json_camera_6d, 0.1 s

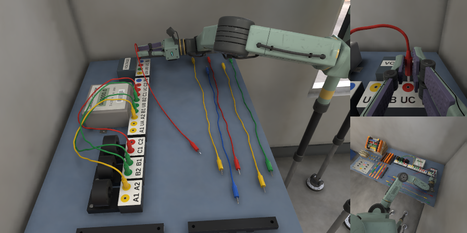R -133 -258 1057, -99 11 6, -3 -68 73, 12. Base. Camera 617, -6 -73 -68
{"arm": {"position": [-0.133, -0.258, 1.057], "rotation": [-0.126, -0.725, -0.677, -0.033, -0.679, 0.733], "gripper": 0.012}, "base": [0.000, 0.000, 0.000]}

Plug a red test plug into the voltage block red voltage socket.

{"arm": {"position": [-0.133, -0.258, 1.057], "rotation": [-0.127, -0.725, -0.677, -0.033, -0.679, 0.733], "gripper": 0.000}, "base": [0.000, 0.000, 0.000]}
